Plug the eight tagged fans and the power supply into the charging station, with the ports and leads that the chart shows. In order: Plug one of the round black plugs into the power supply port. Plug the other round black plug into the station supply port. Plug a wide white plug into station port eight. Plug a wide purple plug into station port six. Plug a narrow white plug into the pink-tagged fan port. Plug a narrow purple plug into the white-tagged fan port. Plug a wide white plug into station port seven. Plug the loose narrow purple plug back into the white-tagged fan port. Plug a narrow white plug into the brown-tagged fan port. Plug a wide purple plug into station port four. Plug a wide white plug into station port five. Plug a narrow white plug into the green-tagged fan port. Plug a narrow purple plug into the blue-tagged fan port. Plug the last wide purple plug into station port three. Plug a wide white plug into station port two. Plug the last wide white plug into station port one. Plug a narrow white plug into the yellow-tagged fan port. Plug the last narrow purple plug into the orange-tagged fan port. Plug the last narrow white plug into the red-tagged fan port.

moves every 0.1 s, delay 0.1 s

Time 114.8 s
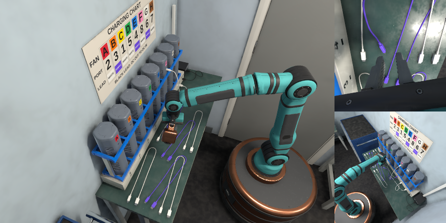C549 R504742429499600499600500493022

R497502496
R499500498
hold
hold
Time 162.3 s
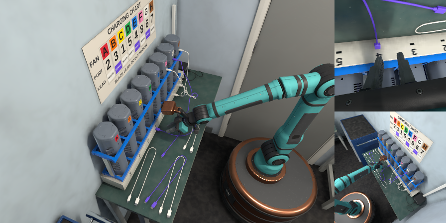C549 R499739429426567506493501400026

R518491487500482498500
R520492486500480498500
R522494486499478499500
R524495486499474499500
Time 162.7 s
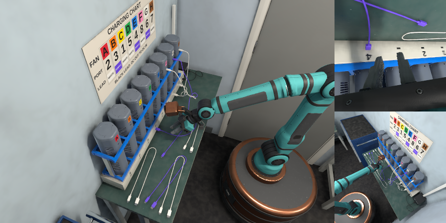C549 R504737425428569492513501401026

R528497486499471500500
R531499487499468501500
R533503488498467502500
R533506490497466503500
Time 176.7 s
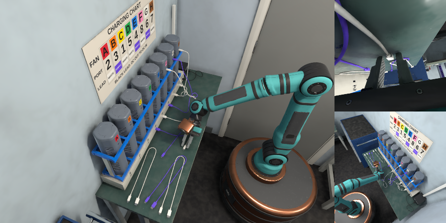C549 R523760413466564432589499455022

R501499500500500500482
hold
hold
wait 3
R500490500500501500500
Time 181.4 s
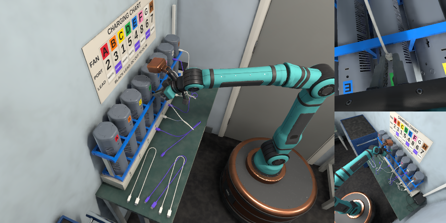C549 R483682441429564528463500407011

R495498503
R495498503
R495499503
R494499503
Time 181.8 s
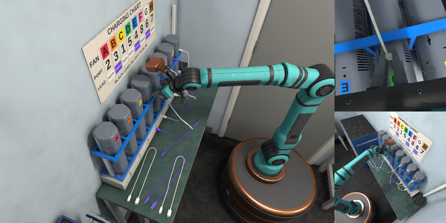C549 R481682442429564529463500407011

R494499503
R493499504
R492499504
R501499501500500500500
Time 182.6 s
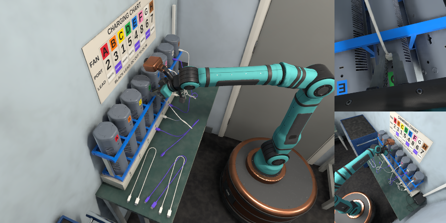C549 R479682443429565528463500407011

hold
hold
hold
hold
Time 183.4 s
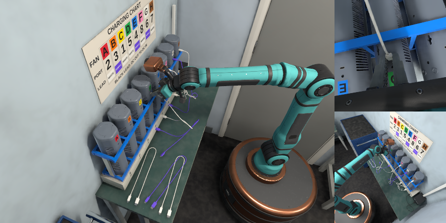C549 R480682443429565528463500407011

hold
hold
hold
hold
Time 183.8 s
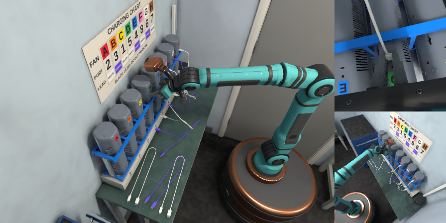C549 R480682443429564528463500407011

hold
hold
hold
hold
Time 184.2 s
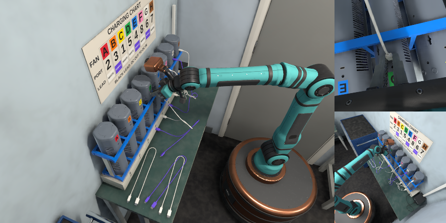C549 R480682443429564528463500407011

hold
hold
hold
hold
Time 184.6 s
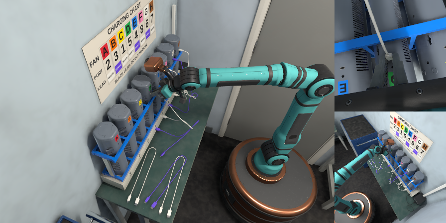C549 R480682443429564528463500407011

hold
hold
hold
hold
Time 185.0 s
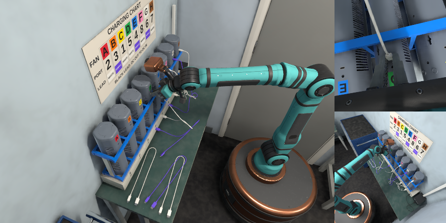C549 R480682443429564528463500407011

hold
hold
hold
hold
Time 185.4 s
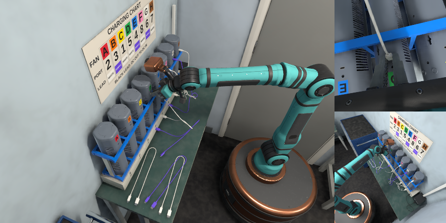C549 R480682443429564528463500407011

hold
hold
hold
hold
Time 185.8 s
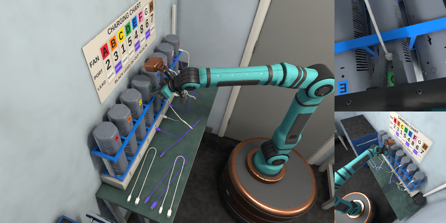C549 R480682443429564528463500407011

hold
hold
hold
hold
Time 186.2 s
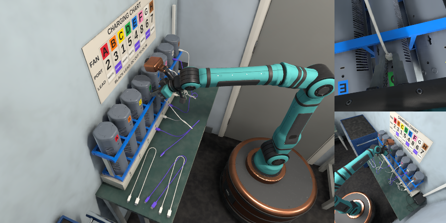C549 R480682443429564528463500407011

hold
hold
hold
hold
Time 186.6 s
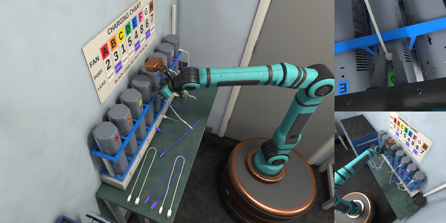C549 R480682443429564528463500407011

hold
hold
hold
hold
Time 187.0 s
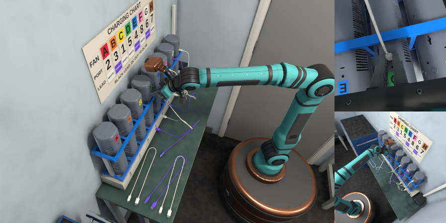C549 R480682443429564528463500407011

hold
hold
hold
hold
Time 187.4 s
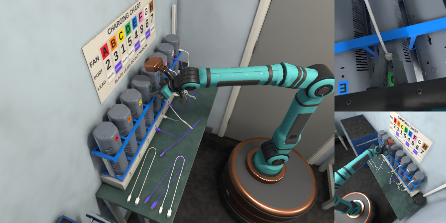C549 R480682443429564528463500407011

hold
hold
hold
hold
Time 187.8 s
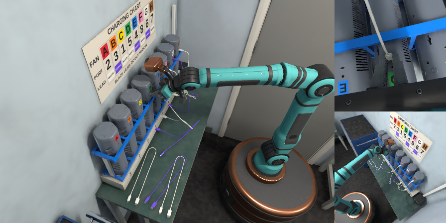C549 R480682443429564528463500407011

hold
hold
hold
hold
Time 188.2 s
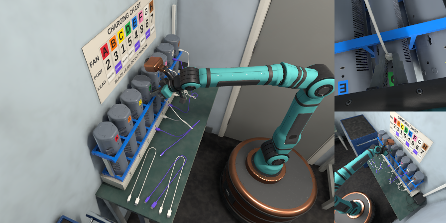C549 R480682443429564528463500407011

hold
hold
hold
hold
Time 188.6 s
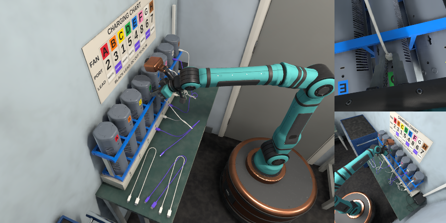C549 R480682443429564528463500407011

hold
hold
hold
hold
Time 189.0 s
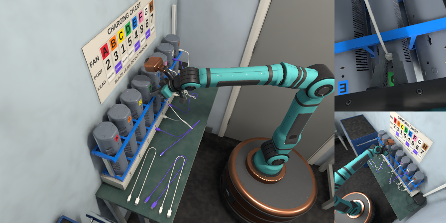C549 R480682443429564528463500407011

hold
hold
hold
hold
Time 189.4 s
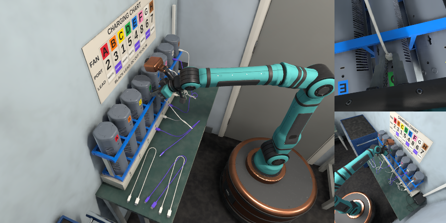C549 R480682443429564528463500407011

hold
hold
hold
hold
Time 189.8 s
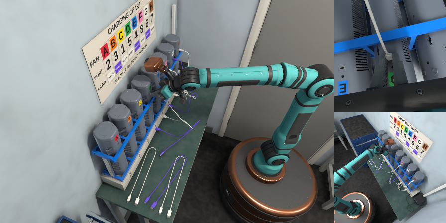C549 R480682443429564528463500407011

hold
hold
hold
hold
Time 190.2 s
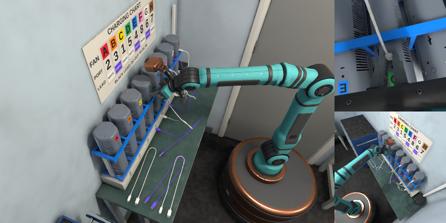C549 R480682443429564528463500407011

hold
hold
hold
hold
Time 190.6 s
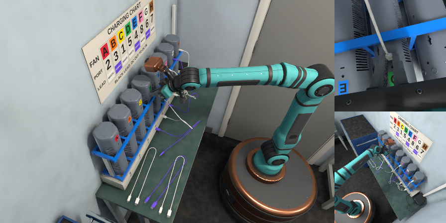C549 R480682443429564528463500407011

hold
hold
hold
hold
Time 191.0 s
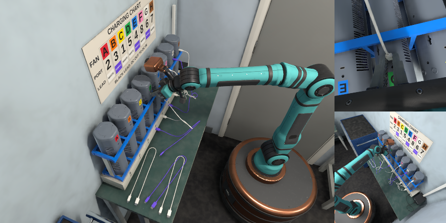C549 R480682443429564528463500407011

hold
hold
hold
hold
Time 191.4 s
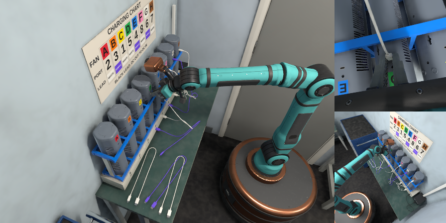C549 R480682443429564528463500407011

hold
hold
hold
hold
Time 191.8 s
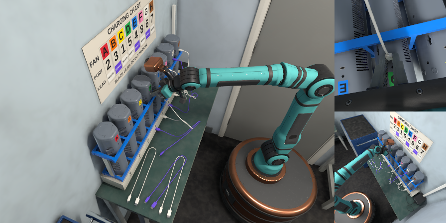C549 R480682443429564528463500407011

hold
hold
hold
hold
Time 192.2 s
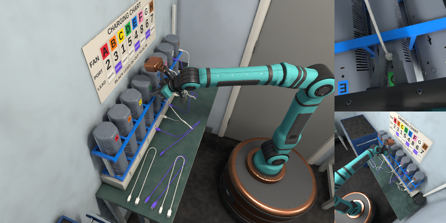C549 R480682443429564528463500407011

hold
hold
R502498500500500500500
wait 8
R501498500500500500514
R501498500500500500511
hold
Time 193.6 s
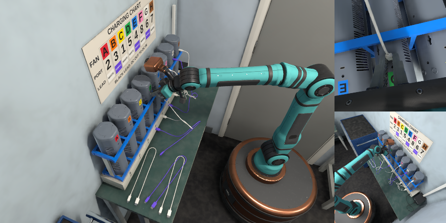C549 R480682443429564528463501407023

R502499501
R505497500
R511491497
R521483491500499500500
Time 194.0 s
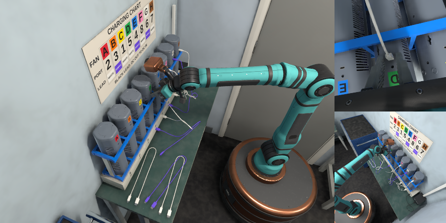C549 R480682442429565528463501407022

R531475482499497500500
R538473469499492500500
R541477453499485499500
R535489438500478498500
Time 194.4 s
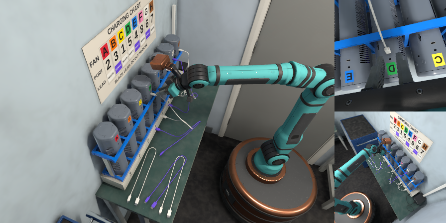C549 R491674435428565524469500405022

R523506429500473497500
R508522425499471497500
R496534427499471497500
R489542432499471498500
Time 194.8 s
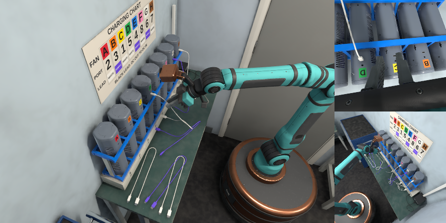C549 R498677410426567501500501400022

R487550438499470498500
R488559449499470497500
R491567464500471497500
R492572479500474498500
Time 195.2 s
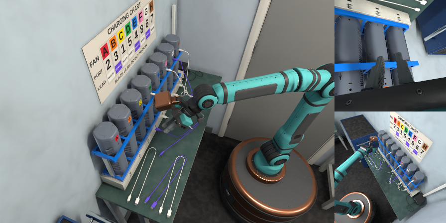C549 R493695389432570476535501406022

R493573489500478499500
R493569494499483499500
R492558495499490499500
R493545494
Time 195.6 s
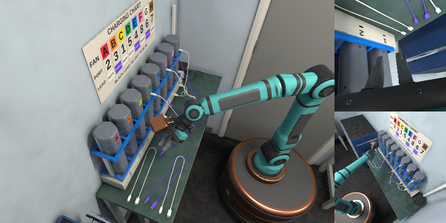C549 R490718385441571461556501417022

R494531494
R496520496
hold
R500502500
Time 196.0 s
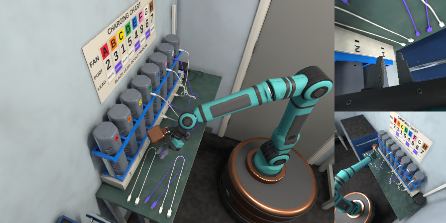C549 R488732383443571458559500419022

hold
hold
R501501503503498498500
R502505507507497495500
R502510514512495490500
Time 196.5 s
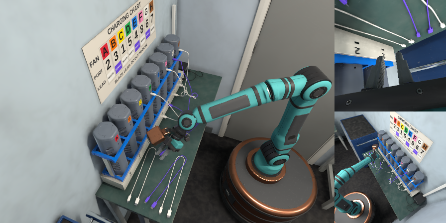C549 R488733383444572459560500420022

R503516520517494487500
R504522527522492485500
R505529533525490485500
R505536536525490486500
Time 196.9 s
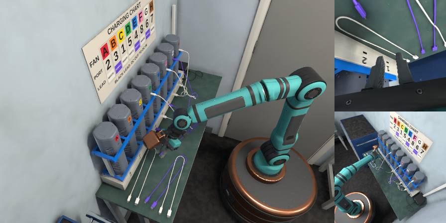C549 R488740390460587472567507426022

R505541536522491488500
R505540527516494492500
R504536518510496496500
R503527509
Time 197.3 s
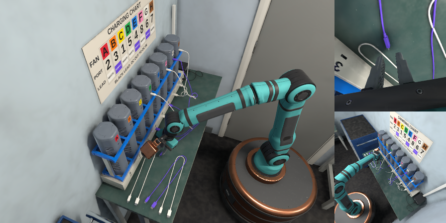C549 R489752401473596490575514435022

R502519504502499499494
R501509501500500500500
R501503500500500500484
hold
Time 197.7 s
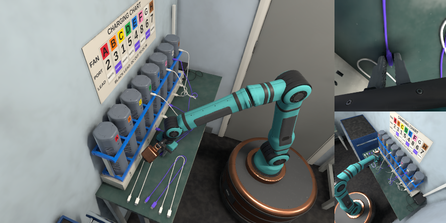C549 R490761403475597493576515437008

hold
hold
hold
hold
R499496496
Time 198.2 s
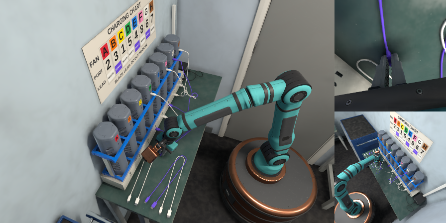C549 R490761403475597493576515437007

R498493489
R495489478500499500500
R493488468500497500500
R491490459500496500500
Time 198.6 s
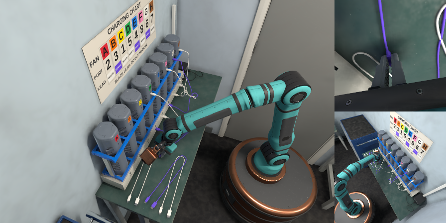C549 R489759398475597493577515438007

R490493453499495500500
R490497451499495500500
R490500452499495501500
R492503458500496501500
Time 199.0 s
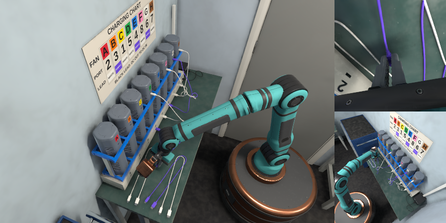C549 R484757380476597492581515443007

R493505465
R495506475499498500500
R496505484
hold
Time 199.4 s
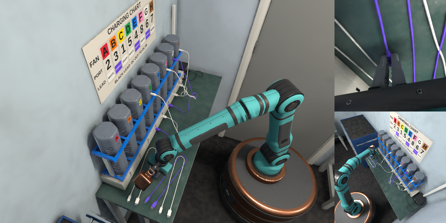C549 R482759370476597491582515445007

R500500497
hold
hold
hold
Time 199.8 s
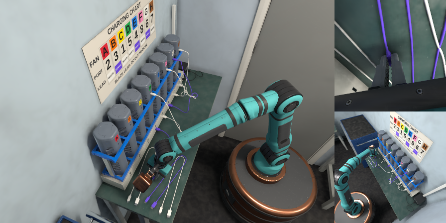C549 R481760369476597490582515445007

hold
R501500500
R501501500500500500515
R501501500500500500507
hold
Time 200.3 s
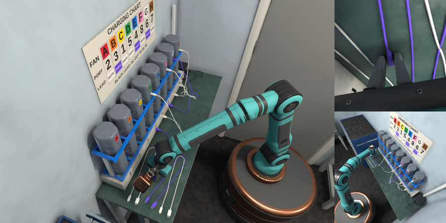C549 R481760368476597490582515445014

hold
hold
R501498501497501502500
R501498501494503504500
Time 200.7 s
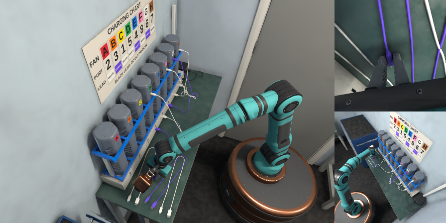C549 R481761368476597490582515445014

R501497501488506506500
R501497501483508509500
R501497501478509512500
R502497502476510515500
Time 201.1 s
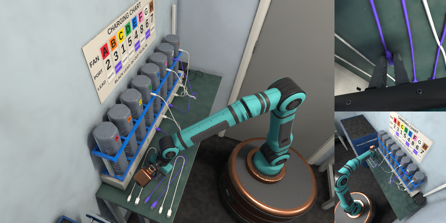C549 R481760369467592478577512437014

R502497502478510515500
R501497503480509515500
R501497502483507513500
R501498502486506512500
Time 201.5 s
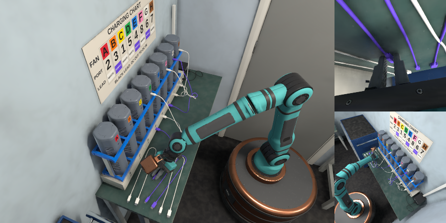C549 R481760369448576460567507426014

R501497502490505509500
R501498501493504507500
R501498501
R501499501498501502500
